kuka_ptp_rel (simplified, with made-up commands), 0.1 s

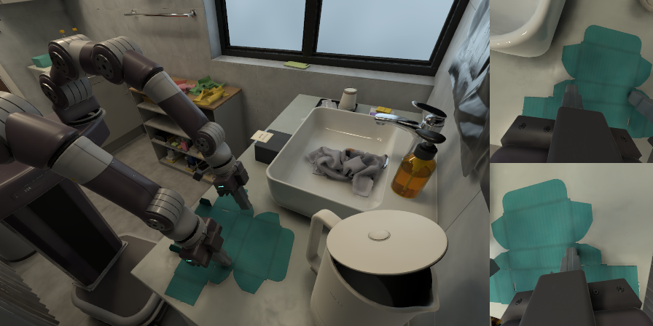R joints -12 62 13 63 8 18 5, 644 -60 18, 38 12 -92, 2 -99 -13, 0. L joints -8 55 23 59 7 21 -1, 647 101 41, 38 -10 -92, -6 -100 8, 0. Torso joints 701. Base. Camera 816 -295 559, -28 71 -64, 95 31 -7

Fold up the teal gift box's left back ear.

R: PTP_REL {A1 0.01, A2 -0.01, A3 0.01, A4 0.00, A5 0.05, A6 -0.01, A7 -0.06}
R: GRIP(0.2)
L: PTP_REL {A1 0.46, A2 0.06, A3 0.25, A4 -0.09, A5 -6.99, A6 0.11, A7 6.00}
